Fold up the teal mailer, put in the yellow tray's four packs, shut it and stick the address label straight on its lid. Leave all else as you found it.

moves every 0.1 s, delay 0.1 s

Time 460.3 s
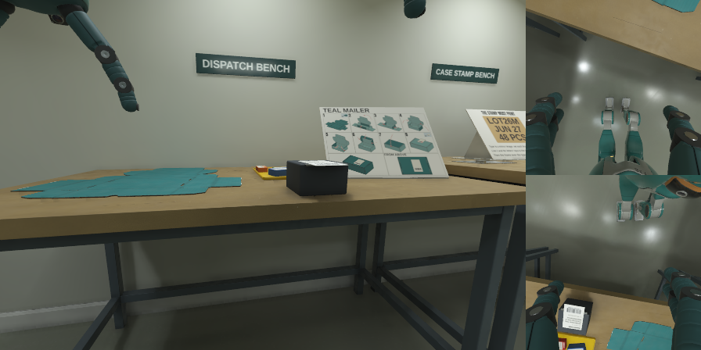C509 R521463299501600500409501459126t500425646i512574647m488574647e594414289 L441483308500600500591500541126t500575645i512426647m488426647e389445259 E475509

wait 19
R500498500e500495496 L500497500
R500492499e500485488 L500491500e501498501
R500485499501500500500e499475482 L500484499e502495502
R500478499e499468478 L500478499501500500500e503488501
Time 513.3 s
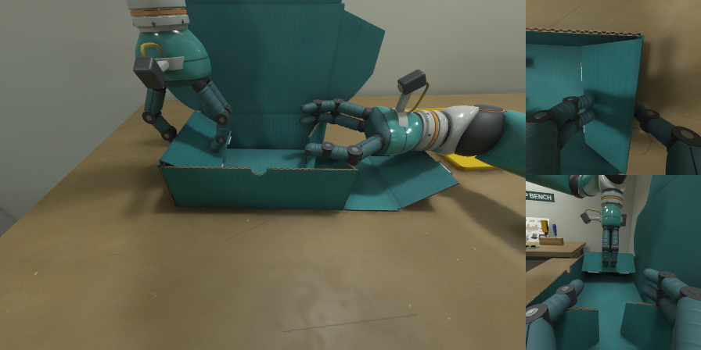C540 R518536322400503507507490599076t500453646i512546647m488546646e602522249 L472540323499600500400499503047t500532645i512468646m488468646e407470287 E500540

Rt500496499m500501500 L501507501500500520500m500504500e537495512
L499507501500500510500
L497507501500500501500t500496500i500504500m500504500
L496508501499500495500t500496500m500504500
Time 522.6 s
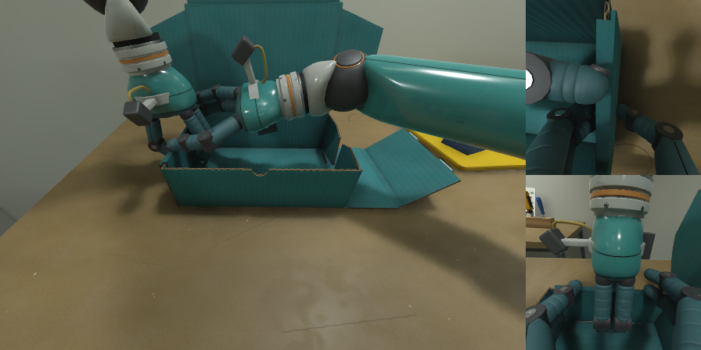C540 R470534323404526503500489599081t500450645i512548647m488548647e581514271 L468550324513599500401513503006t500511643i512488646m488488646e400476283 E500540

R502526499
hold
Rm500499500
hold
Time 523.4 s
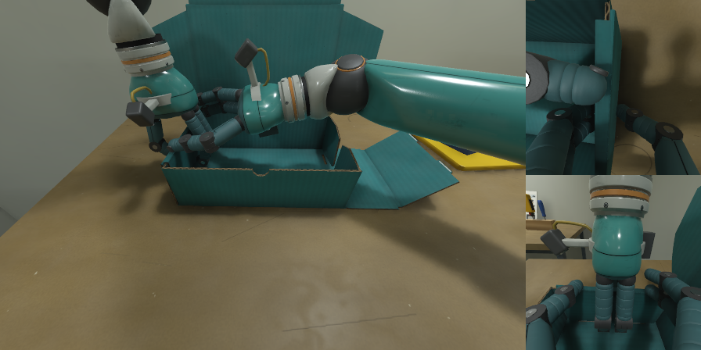C540 R471534322403526503500490600080t500451646i512548647m488550646e581515270 L468550324512599500401512503006t500511643i512488646m488488646e401476283 E500540

R517479500503500497500t500495500 L503498501500500507500t500503500i500497500m500497500
R535472499502500497500t500498499 L504497500500500507500t500504500i500496500m500496500
R554477498500500495500t500501499e545474492 L503499500500500507500t500509501i500492500m500492500
R568484498500500493500e551473485 L503501500500500506500t500517501i500484500m500484500
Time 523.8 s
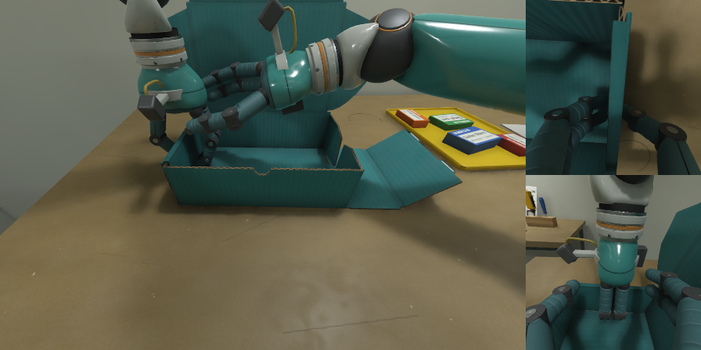C540 R482525322405531504500488599085t500447646i512549647m488550647e591509271 L469548324501600500400501503013t500515644i512484646m488485646e406474286 E500540

R575489498501498492500t500506500i500496500m500496500e548475479 L503502500500500504500t500519501i500482500m500481500
R577495498509491490500t500506500i500495500m500495500e539477479 L503503499t500514501
R577497498518482487500i500495500m500495500e530477485 L503502500i500492500m500492500
R577499497527473483500i500495500m500495500e522474492 L503503499
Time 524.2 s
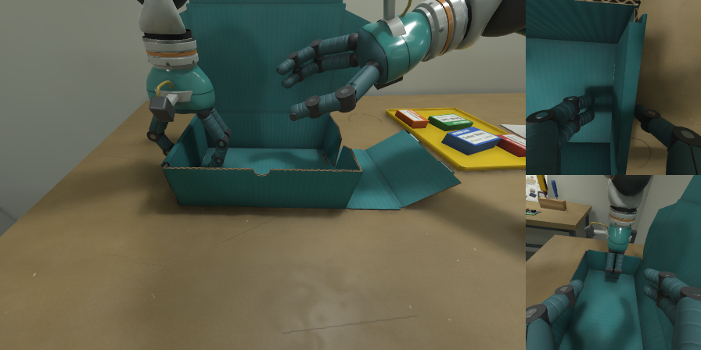C540 R514521321410544500490479597076t500453645i512546647m488546646e611498263 L470548324497600501400496503050t500534645i512467646m488466646e410474287 E500540

R573500497533467481500t500502500e516472497 L503504499499500500500t500502500
R563499498533466480500i500498500 L503502500t500501500
R553503499530469480500t500503500 L503504499
R544508500530471481500i500497500m500497500 L503504499
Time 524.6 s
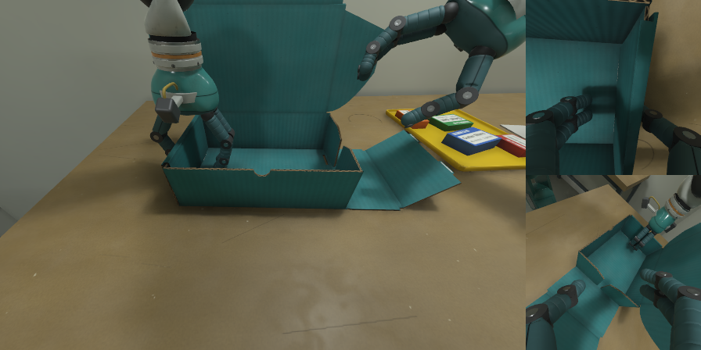C540 R544521319429570489441450564071t500455645i512542647m488543646e620486260 L472549324496600500400496503054t500536645i512465646m488465646e411474288 E500540

R536513501529472482500i500499500m500499500 L503503500
R529519501526474483500 L503503500
R524524501521478486500i500501500m500501500 L503503500
R518528500513487492500 L503503499
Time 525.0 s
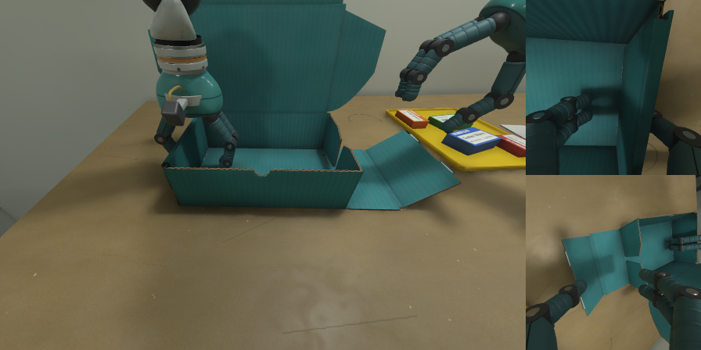C540 R560527320452588498413453513067t500457645i512541647m488541646e624480257 L473550324497600500400497503054t500536645i512465646m488465646e412475288 E500540

R512531500505495497500 L503504499
R508532500 L502506499
R505530500e499510498 L501507500
R502520500 L500508500
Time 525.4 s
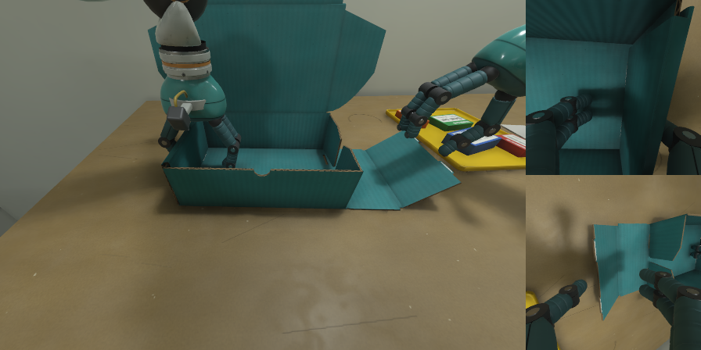C540 R565540320456590501410456502068t500457645i512542647m488542646e625484253 L474551324497600500400497503054t500536645i512465646m488465646e413476288 E500540

L499511500i500499501m500499501
R500501501 L498511500
Li500497502m500497502
Li500496502m500496502
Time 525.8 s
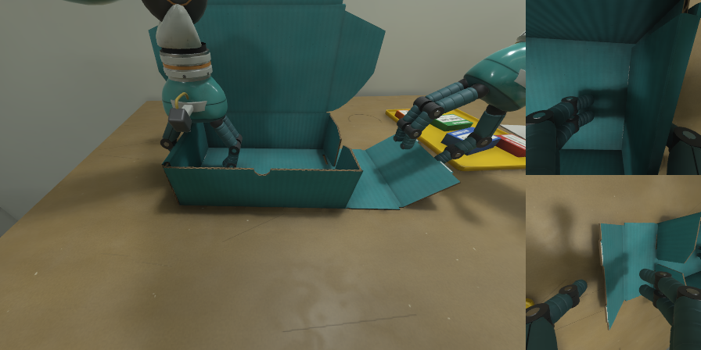C540 R565543320456590501410456503068t500457645i512542647m488542646e625485253 L475552324498600501400498503052t500537645i512467645m488467645e413476288 E500540

Li500495502m500495502
hold
Li500494502m500494502
R499503502500500506500t500498500i500502500m500502500 Li500494503m500494503
R499508502501500516500 Li500493503m500493503
